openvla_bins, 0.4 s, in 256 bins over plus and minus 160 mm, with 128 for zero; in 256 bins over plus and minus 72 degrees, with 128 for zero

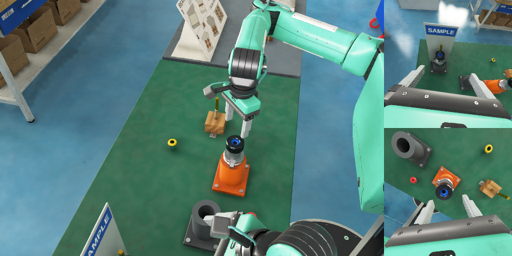R 127 -9 960, -1 70 72, -48 -63 61, 68. L 11 215 596, -64 23 74, 43 -69 58, 110. Base. Camera 943, -2 -68 -73

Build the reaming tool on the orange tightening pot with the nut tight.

136 78 164 117 114 138 107 128 128 128 128 128 128 255 128 128 128
